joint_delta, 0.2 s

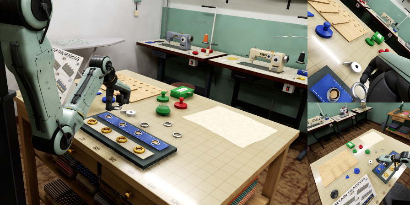R joints -82 5 121 -8 -90 10, 157 489 79, 1 -1 -100, 35 94 0, 22, tips 22 28 129, 23 84 130, 8 53 78, -14 51 69. Torso joints 704. Base. Camera 540 -622 595, -18 91 -37, 97 22 7

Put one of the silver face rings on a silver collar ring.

R471495497523512479485t500502499i500497499m500500501r500500500 B500500500
